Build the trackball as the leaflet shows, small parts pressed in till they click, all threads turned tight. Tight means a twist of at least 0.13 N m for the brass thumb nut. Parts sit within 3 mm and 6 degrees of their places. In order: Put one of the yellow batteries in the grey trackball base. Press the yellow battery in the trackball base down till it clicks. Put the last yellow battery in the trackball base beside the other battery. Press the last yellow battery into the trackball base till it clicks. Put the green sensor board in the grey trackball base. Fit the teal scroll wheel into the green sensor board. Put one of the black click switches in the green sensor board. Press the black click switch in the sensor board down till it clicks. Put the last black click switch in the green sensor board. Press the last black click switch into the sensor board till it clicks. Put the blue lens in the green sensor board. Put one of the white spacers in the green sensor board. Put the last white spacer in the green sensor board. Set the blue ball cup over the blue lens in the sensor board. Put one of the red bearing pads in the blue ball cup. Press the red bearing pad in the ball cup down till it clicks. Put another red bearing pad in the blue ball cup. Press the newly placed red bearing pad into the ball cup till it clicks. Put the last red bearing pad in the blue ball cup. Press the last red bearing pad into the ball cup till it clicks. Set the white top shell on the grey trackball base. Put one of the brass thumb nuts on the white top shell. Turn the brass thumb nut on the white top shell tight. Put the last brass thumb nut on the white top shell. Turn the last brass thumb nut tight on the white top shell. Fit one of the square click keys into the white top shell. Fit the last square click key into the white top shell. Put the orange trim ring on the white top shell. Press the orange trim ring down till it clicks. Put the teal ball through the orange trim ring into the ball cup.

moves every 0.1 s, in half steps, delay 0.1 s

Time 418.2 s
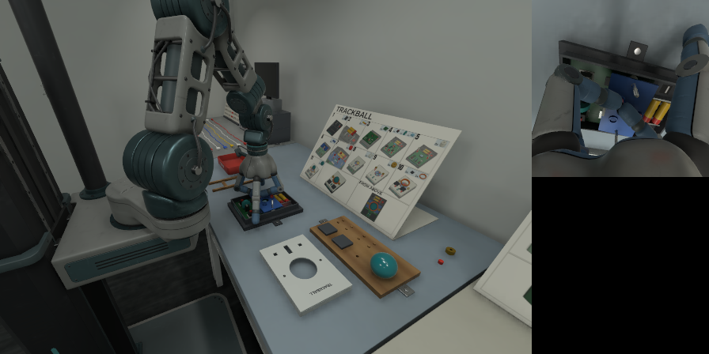C526 R492600411500600500600500494002t500490627i609500650m500510627r385500646e469479370

Rt500494500i504500497m500506500r498500498
Ri509500493m500505500r494500495
Ri511500491r494500495
Ri510500492r494500495
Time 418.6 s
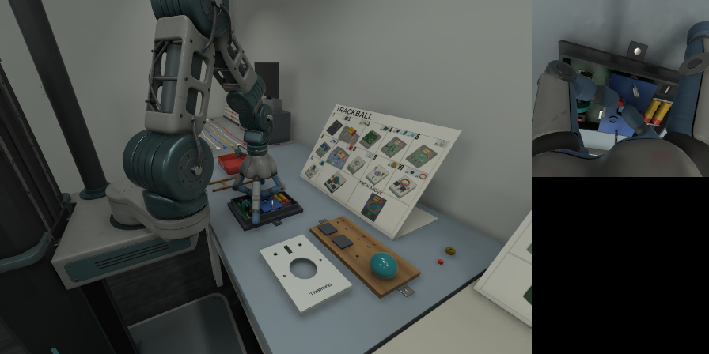C526 R492600411500600500600500494014t500484627i615500646m500516627r382500643e469479370

R499496502r496500496
R500486500i504500497r497500497
R500484500
Ri501500499
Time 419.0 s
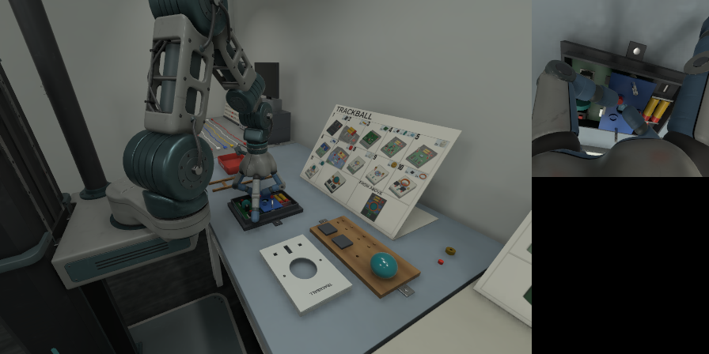C526 R492598411500600500600500494015t500483627i623500639m500517627r377500639e469479369

R500498500
hold
hold
Rt500492500m500508500
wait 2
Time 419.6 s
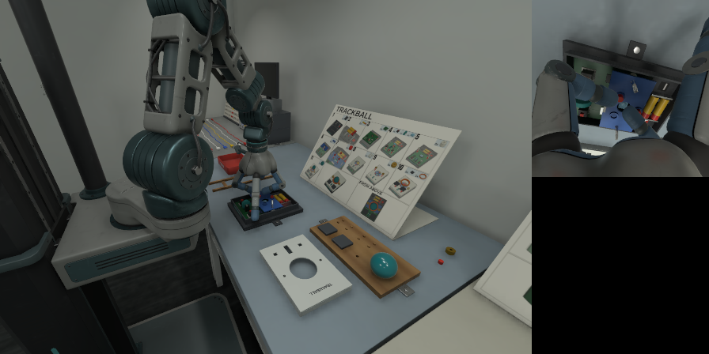C526 R492597411500600500600500494018t500482627i624500638m500518627r376500639e468479368

hold
R509500500
R524500497
R527504496500502500500
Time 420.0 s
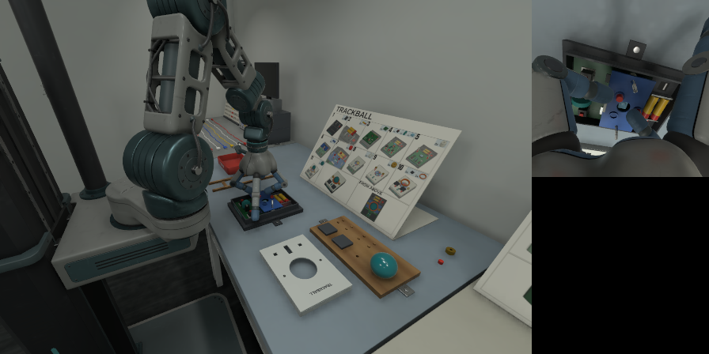C526 R493597411500600500600500494031t500475627i624500638m500525627r376500639e469479369

R518510496
R508516497
R504518500
R503520499
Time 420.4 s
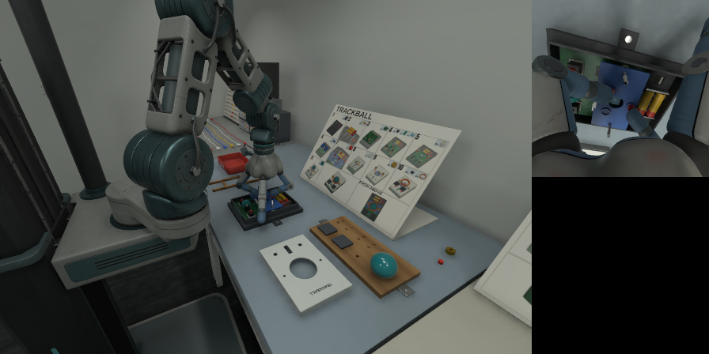C526 R497599410500600500600500493030t500476626i624500638m500525627r376500639e471480370

R503526499t500499502
R501528498m500501502
R503528499498500499500m500501503
Rt500497503m500501504
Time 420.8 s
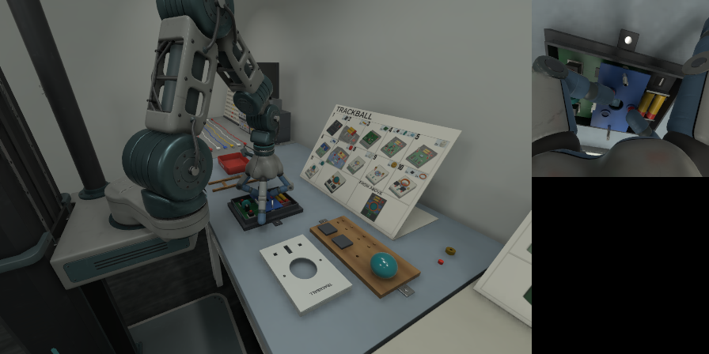C526 R496600410499600501600501493028t500477626i624500638m500524625r376500639e472480371

Rm500502505
Rt500497504
Rt500496504m500503505
Rm500504506
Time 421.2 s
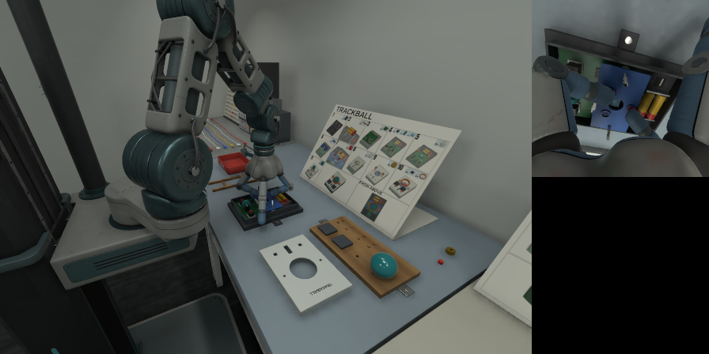C526 R496600410499600500600501493027t500477626i624500638m500523625r376500639e472480371

Rt500496505
Rt500498503m500502504
Rt500500501i499500501m500498500r501500500
Rt500504498i496500503m500494496r503500503
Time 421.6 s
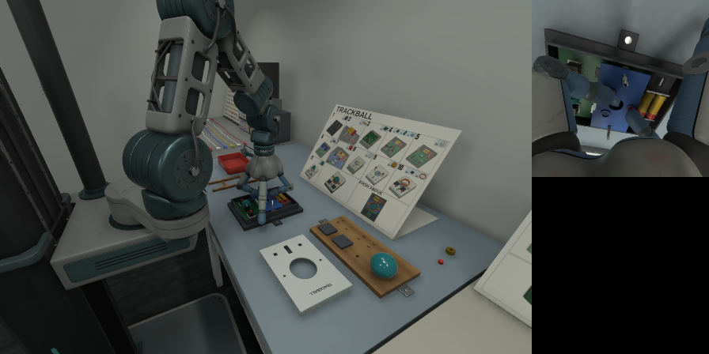C526 R497600410499600500600501493027t500477626i624500638m500523625r376500639e472480371

Rt500507495i493500506m500489492r507500506
Ri493500506m500491494
Rt500505497i493500505m500495499r507500505
Rt500497504i506500495m500508509r494500495
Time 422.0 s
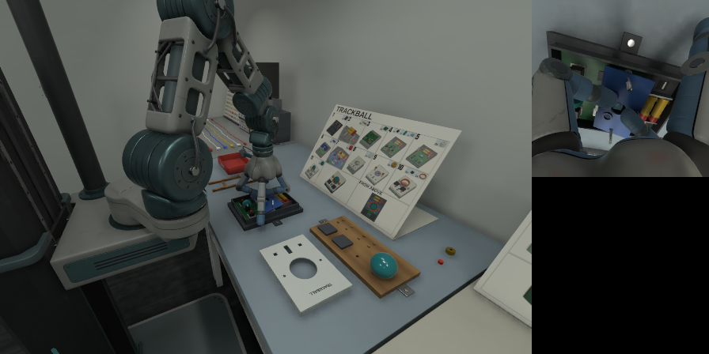C526 R496601410499600500600501494012t500482624i617500644m500513619r382500644e472480371

Rt500494505
Rt500492507
Rt500492507m500507505
Rt500491507m500508506
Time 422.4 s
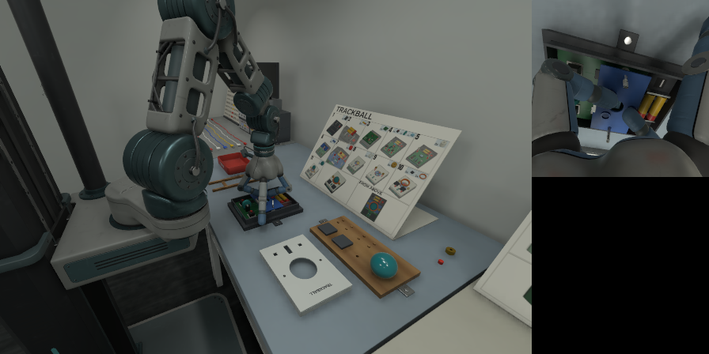C526 R497600411500600500600500493017t500482624i623500639m500517623r377500639e472480371

Rt500491508m500508507
Rt500490508m500509507
R499520497t500489508m500511507
R499506497t500488509m500511508
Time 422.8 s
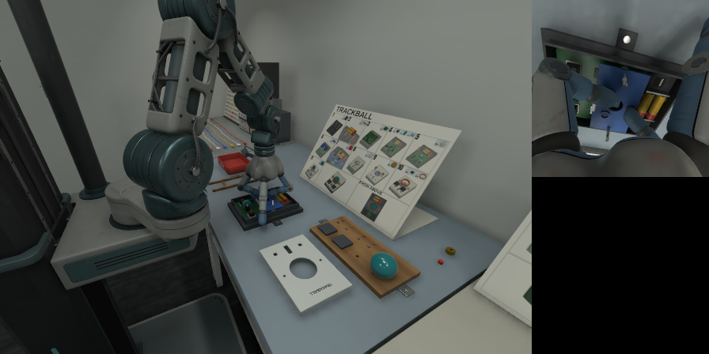C526 R497600411500600500600500493020t500480624i624500638m500519624r376500638e472480371

R499488497t500487509m500511508
R506470494498494499500m500509508
R518462487500486500500
R542466472500472500500t500505497m500497498
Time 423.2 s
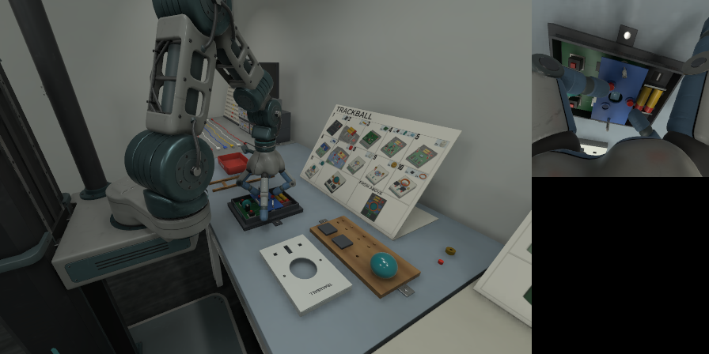C526 R498596410500600500600500496043t500468633i624500638m500530632r376500638e471479368

R564478457500456500500t500508495m500494496
R579484449500446500500t500508495m500493495
R585484445498442499500m500496497
R587484442498440499500
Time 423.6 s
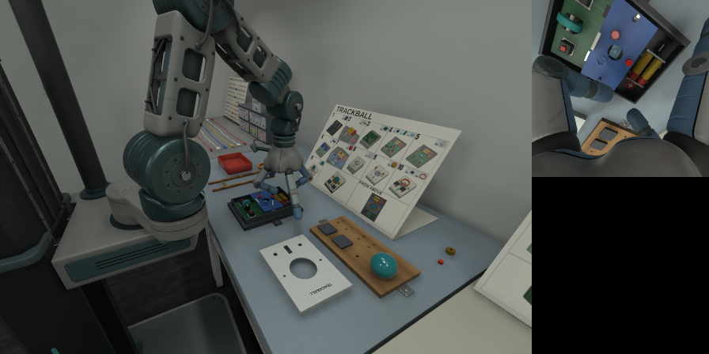C526 R512590401500600500596500529030t500476628i624500638m500525628r376500638e472478363

R587484442500438500500
R589484443500438500500
R588484445499440497500
R586484444499440497500
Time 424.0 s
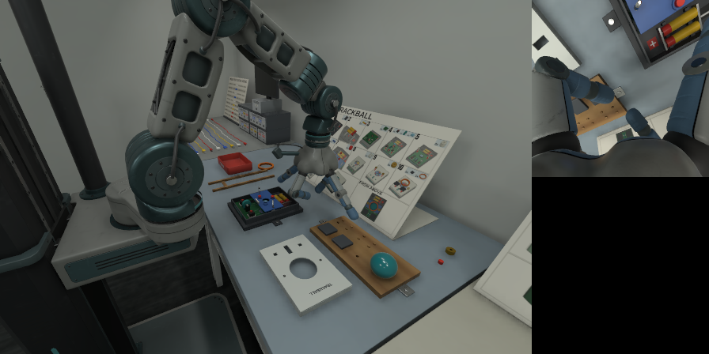C526 R531587388499600500573501569028t500477628i624500638m500524628r376500638e479480359

R586484444498440499500
R589484443498440499500
R588484445499438497500e547532484
R588484445499438497500
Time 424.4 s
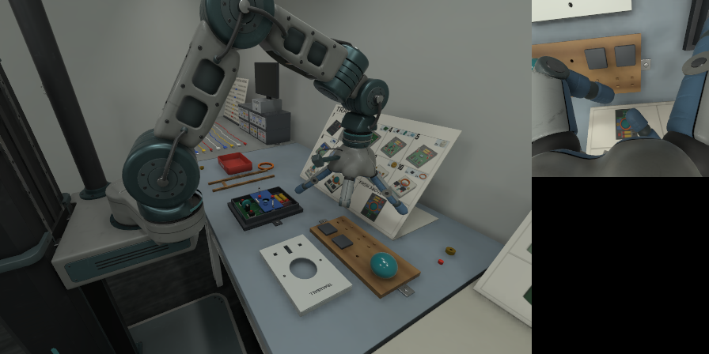C526 R550583376499600500535500594028t500477628i624500638m500524628r376500638e488484356

R586484444498440499500
R588484445498440499500
R588486445501438498500
R587492442501434498500
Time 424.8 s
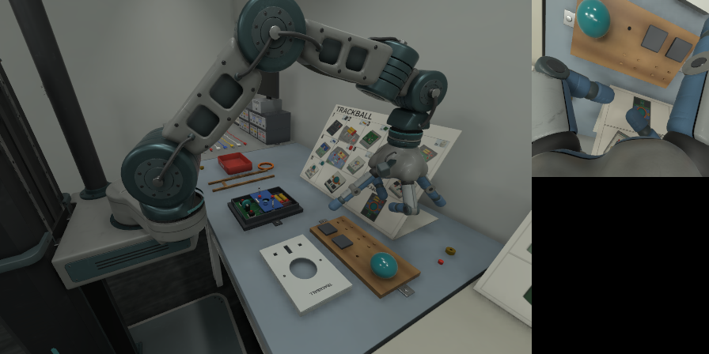C526 R569579364499600500490500599028t500477628i624500638m500524628r376500638e500492354

R585504445499432497500
R573516455499434497500
R559526466499442497500
R545536474499462497500
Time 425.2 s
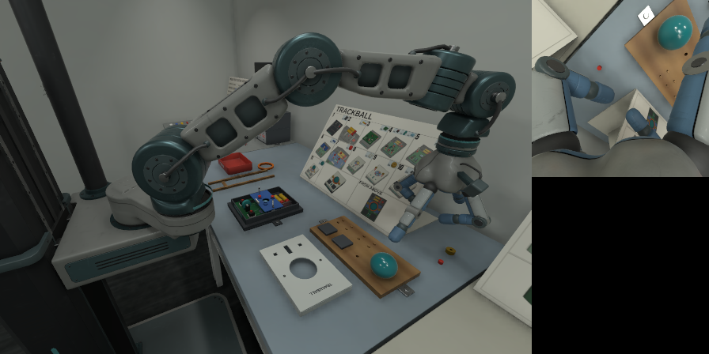C526 R586581353499600500444499583028t500477628i624500638m500524628r376500638e514504351

R537544481498484499500
R528552485498496499500
R522556489
R514558491499500497500
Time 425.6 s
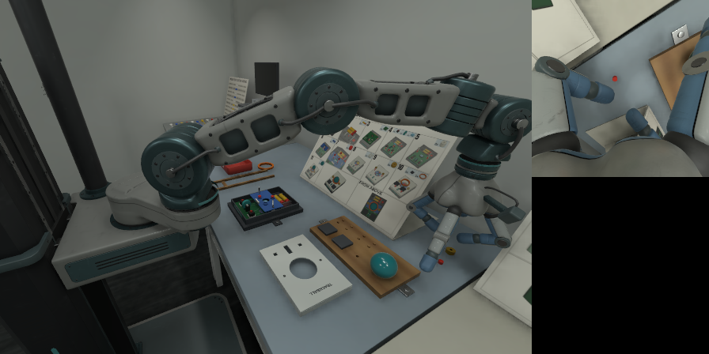C526 R593590349499600500434499575028t500477628i624500638m500524628r376500638e522515351

R510560494
R505554498
R502542501e505526496
R499524502e500516496
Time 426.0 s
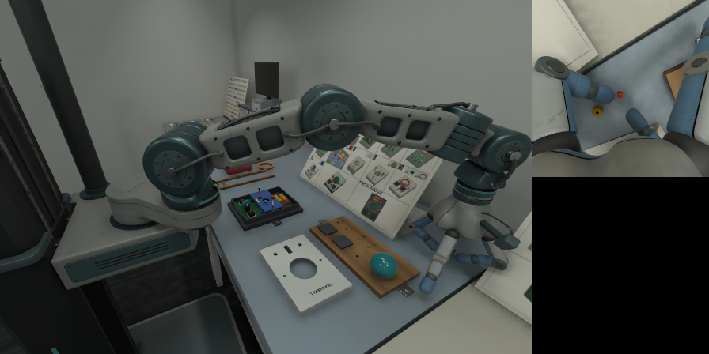C526 R595602348500600500434500575028t500477628i624500638m500524628r376500638e525522351

R500510500e503506499
hold
Rt500500499
hold
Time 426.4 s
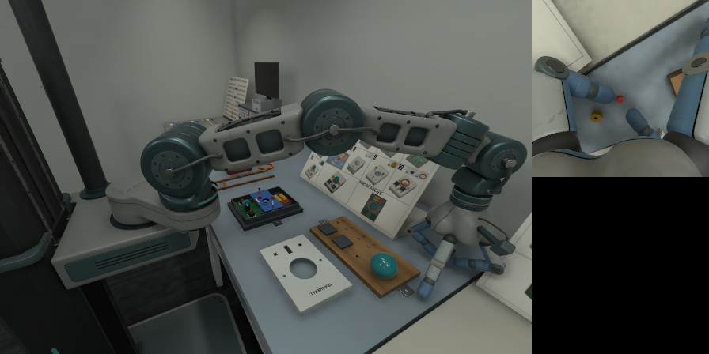C526 R595604348500600500434500575028t500477628i624500638m500524628r376500638e525524351

Rt500505500m500495500
R501504503
R501510507t500505500m500495500
R500516509t500501499m500498499
R501518507t500504497i497500502m500494495r502500502
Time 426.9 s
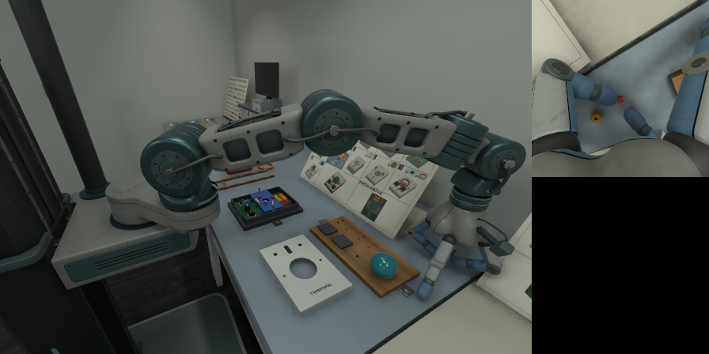C526 R595605348500600500434500576019t500481627i624500638m500519628r376500638e525524351

R501516503t500506495i494500505m500490492r506500505
R499516502r507500506
Rt500498503i500500501m500503504r499500499
Rt500495505r499500499
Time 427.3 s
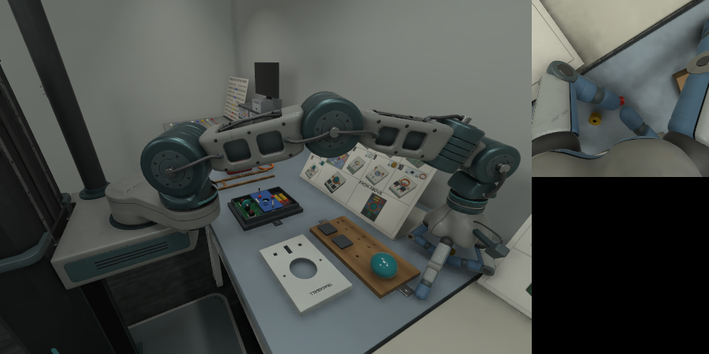C526 R596607349501600500434501576005t500487623i625500637m500511621r376500638e525525351

Rt500495506
Rt500497503i498500502
Rt500504501i497500503m500496501
Rt500506499r503500503
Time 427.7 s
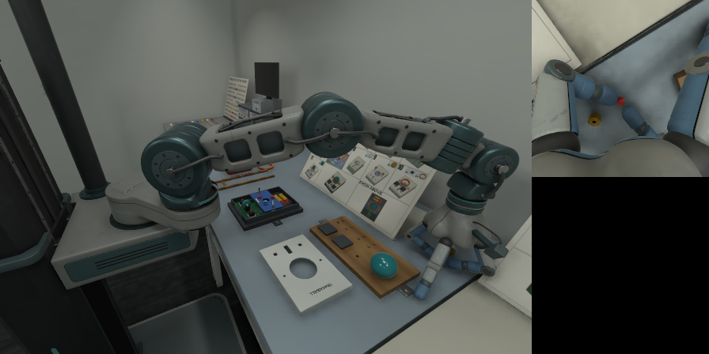C526 R595608349500600499434501575016t500482629i627500636m500517627r373500635e525525352

Rt500507498m500495500
Rt500506499m500495500r503500503
Rt500506499i498500502m500495500
Rt500505500m500495500
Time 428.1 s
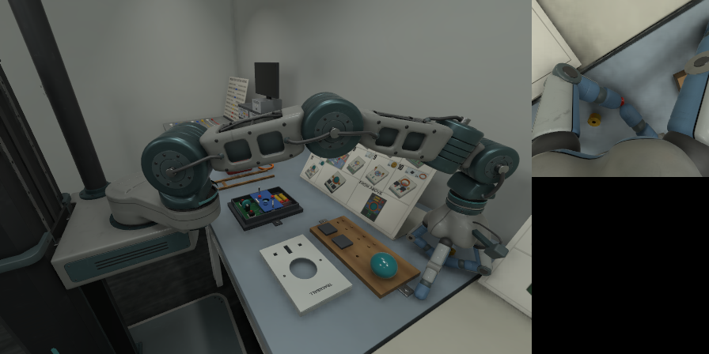C526 R595608349500600499434501575004t500489628i626500636m500511628r373500635e525525352

Rt500501498i497500503m500498498
Rt500501497i495500505m500497496r505500505
Ri493500507r507500506
Rm500497497
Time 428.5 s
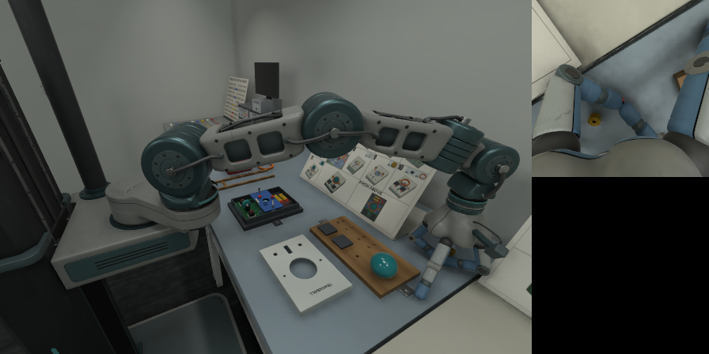C526 R595608349500600499434501575002t500490628i626500636m500510628r373500636e525525352

hold
hold
R500508500
R500504500
R500500500
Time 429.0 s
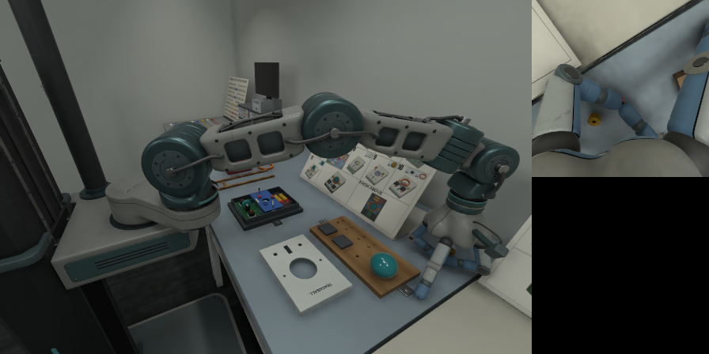C526 R595608349500600499434501575002t500490628i626500637m500510628r374500636e525526352

R498494499t500502499i493500507
R499488497i493500506r507500506
R499484497i494500505r507500505
R501488498r506500505
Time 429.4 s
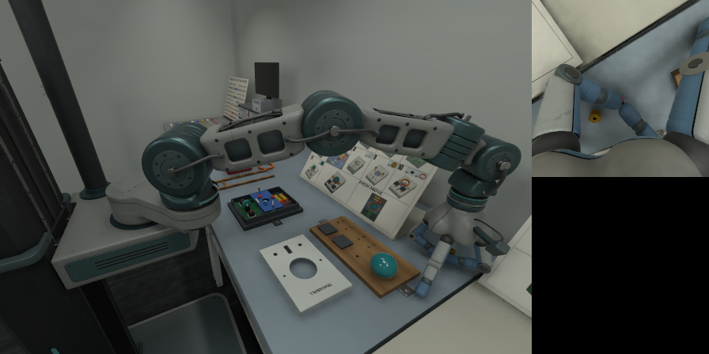C526 R595606349500600499434500575002t500490628i620500642m500510628r379500641e525524352

Ri496500503r505500504
hold
Ri496500503r505500504
R500496500
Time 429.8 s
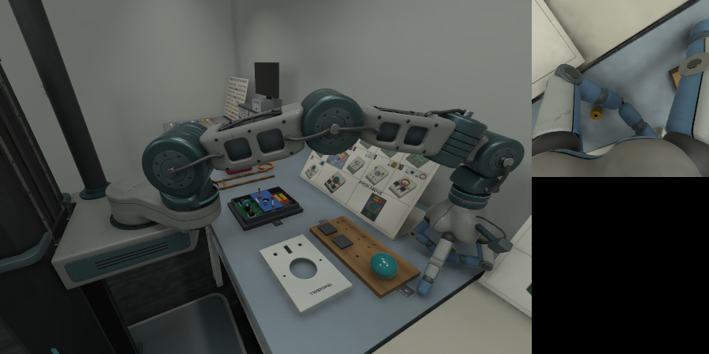C526 R595604349500600500434500575002t500490628i615500646m500510628r386500646e525524352

R499482502i497500502r504500503
R497464501
R492450503
R486442506i498500501
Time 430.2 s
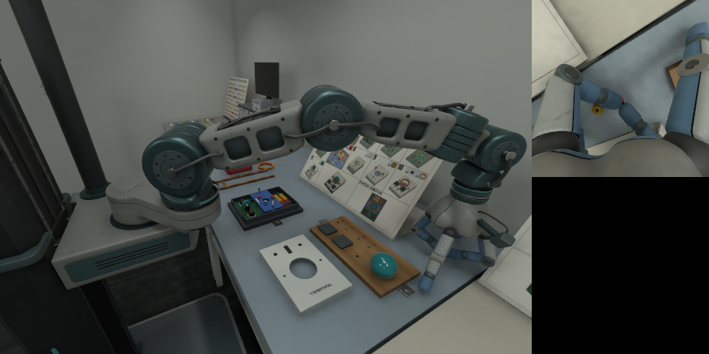C526 R595601349500600500434500575002t500490628i611500648m500510628r390500649e524522352

R480444512502504501500
R470450518502512501500
R457456522499530502500e460450499
R443462531499550502500
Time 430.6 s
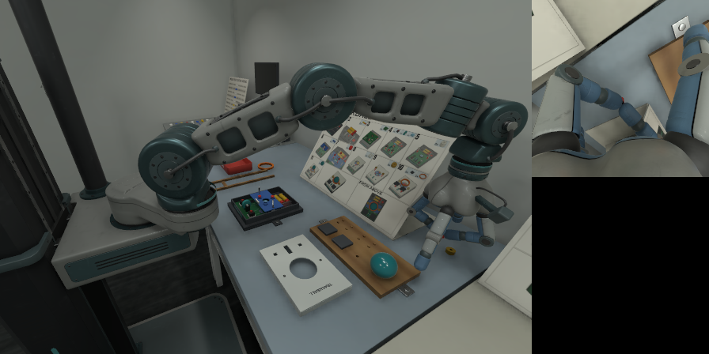C526 R591589352500600500437500578002t500490628i609500649m500510628r390500649e520512351

R425472540502562501500
R411482548502566501500
R405488552502568501500
R404492553501566503500
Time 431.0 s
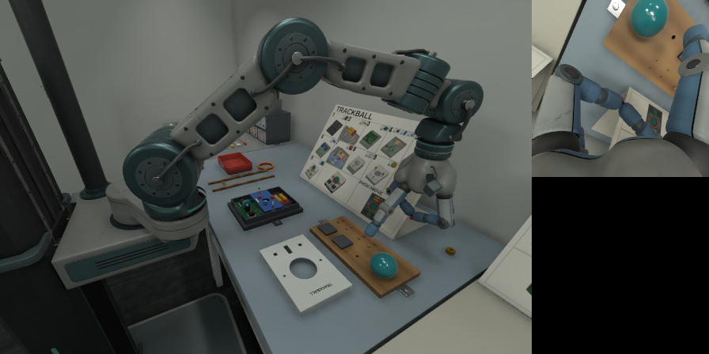C526 R576583359501600500475500597002t500490628i609500649m500510628r390500649e506498352

R404492553501566503500
R404492553501564503500
R405492552501558503500
R407492553501548503500
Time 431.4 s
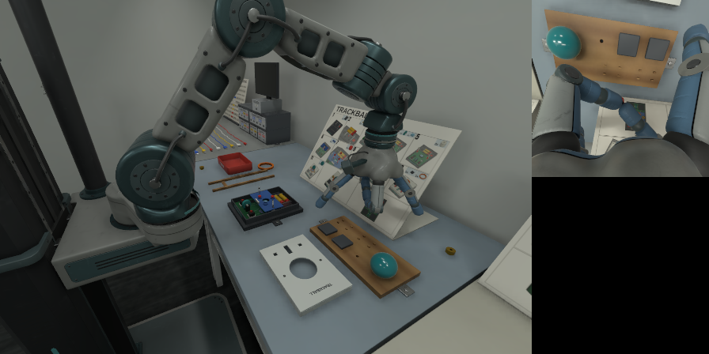C526 R555581371501600500524500597002t500490628i609500649m500510628r390500649e491486354

R407492553501530503500
R407492553501514503500
R405492552501508503500
R404492553501506503500
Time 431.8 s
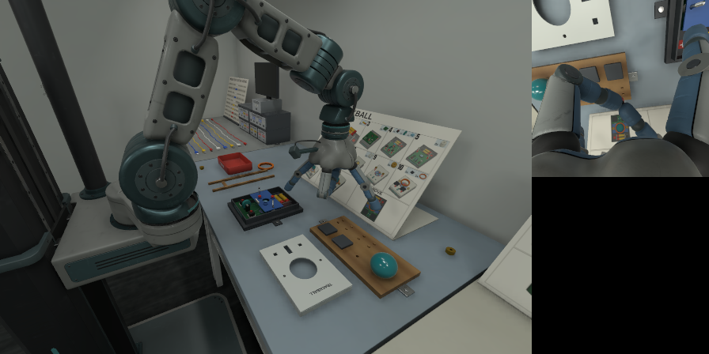C526 R535579381501600500547500588002t500490628i609500649m500510628r390500649e477479355

R406492554501506503500
R406494554502506501500
R407506553502508501500
R413518549501508503500
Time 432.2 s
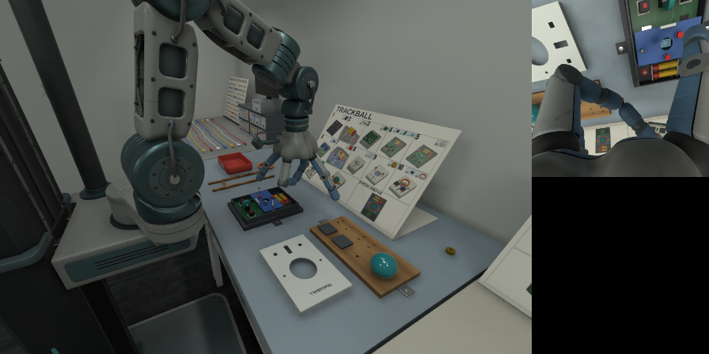C526 R514578392501600500552500585002t500490628i609500649m500510628r390500649e465475353

R433532541
R453544529501502503500
R468552517e512510524
R481556510
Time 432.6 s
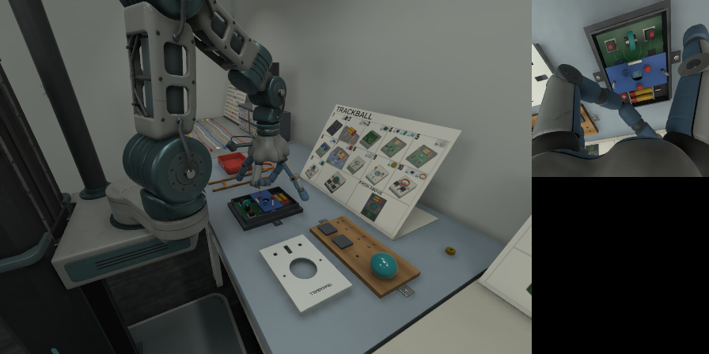C526 R499584400500600500556500583002t500490628i609500649m500510628r390500649e463475355

R491552504
R496544503
R500524500
hold
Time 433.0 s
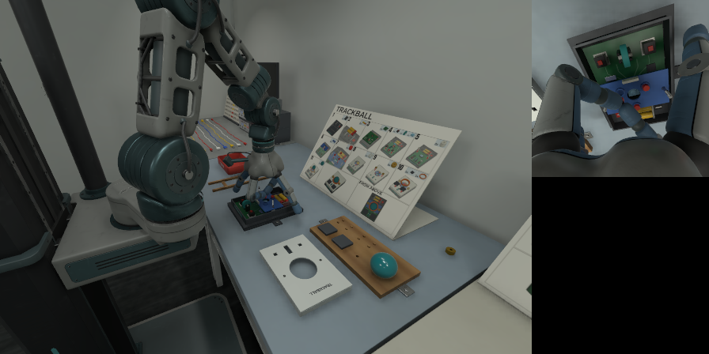C526 R496595402500600500556500583002t500490628i609500649m500510628r390500649e467477362

R500500500
hold
R500502500
R500510500
R503518499498498499500
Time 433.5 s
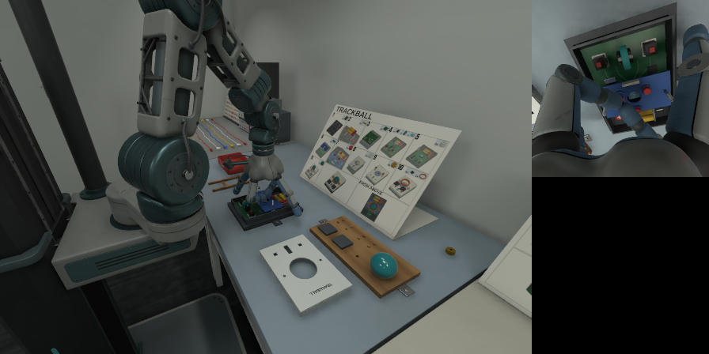C526 R496596402500600500556500583002t500490628i609500649m500510628r390500649e468478362

R504514502
R504506502
R499502502
hold
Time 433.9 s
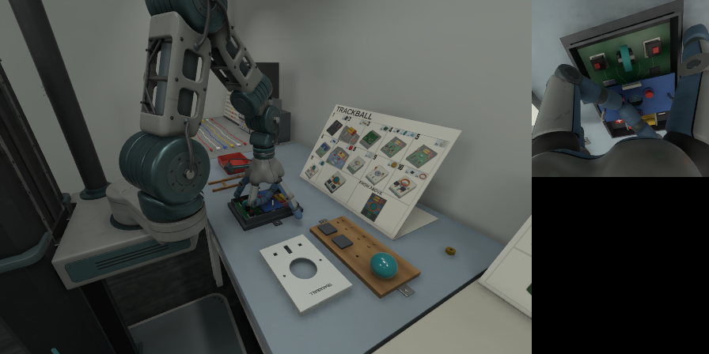C526 R497599402500600499555500583002t500490628i609500649m500510628r390500649e469479365

hold
R498500499
hold
R499502497
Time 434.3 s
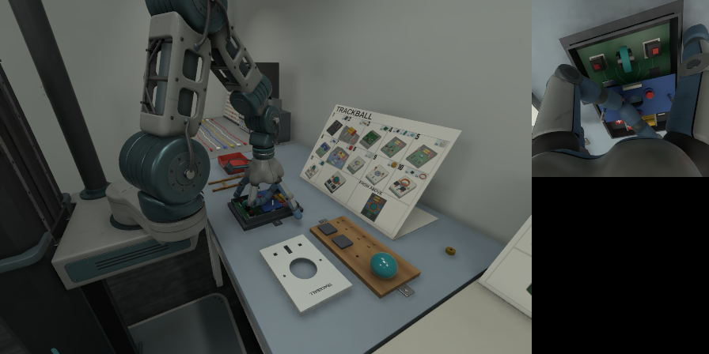C526 R497599402500600499555500583002t500490628i609500649m500510628r390500649e469478365

R501502498
R503500499
R503500499
R502500501
